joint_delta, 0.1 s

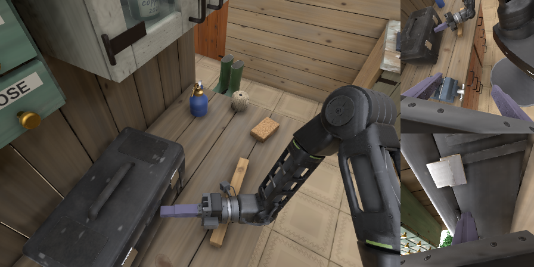R joints 111 40 34 132 102 74 76, 380 -514 110, 98 -19 6, 5 -4 -100, 0. L joints 12 6 29 109 17 69 49, 396 8 300, -13 -61 -78, -63 66 -41, 110. Torso joints 551. Camera 348 -251 707, -16 -64 -76, -97 25 -1

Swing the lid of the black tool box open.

R492508504488506497498512 L500501500500500500500500
